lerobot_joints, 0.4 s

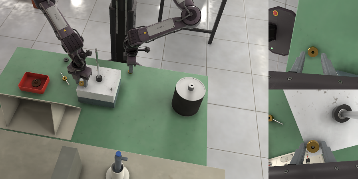R joints 76 14 -92 61 -78 -10 149, 554 -76 897, 1 -1 -100, 21 98 -1, 38. L joints 58 42 -100 109 -66 -32 74, 318 138 806, -1 -1 -100, 98 21 -1, 38. Torso joints 817. Base. Camera 1376 309 2025, -59 -8 -80, -18 98 4
{"right_j1.pos": 75.6, "right_j2.pos": 13.9, "right_j3.pos": -92.3, "right_j4.pos": 60.8, "right_j5.pos": -78.0, "right_j6.pos": -10.3, "right_j7.pos": 148.6, "right_grip.pos": 34, "left_j1.pos": 57.9, "left_j2.pos": 41.7, "left_j3.pos": -100.1, "left_j4.pos": 108.7, "left_j5.pos": -65.5, "left_j6.pos": -32.0, "left_j7.pos": 73.8, "left_grip.pos": 35, "t1.pos": 816.8, "forward.pos": 0.0, "left.pos": 0.0, "turn_left.pos": 0.0}

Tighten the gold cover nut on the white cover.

{"right_j1.pos": 80.3, "right_j2.pos": 13.9, "right_j3.pos": -101.2, "right_j4.pos": 63.5, "right_j5.pos": -73.2, "right_j6.pos": -3.3, "right_j7.pos": 102.5, "right_grip.pos": 34, "left_j1.pos": 57.9, "left_j2.pos": 41.7, "left_j3.pos": -100.1, "left_j4.pos": 108.7, "left_j5.pos": -65.5, "left_j6.pos": -31.9, "left_j7.pos": 73.8, "left_grip.pos": 35, "t1.pos": 816.7, "forward.pos": -0.2, "left.pos": -0.1, "turn_left.pos": 0.0}
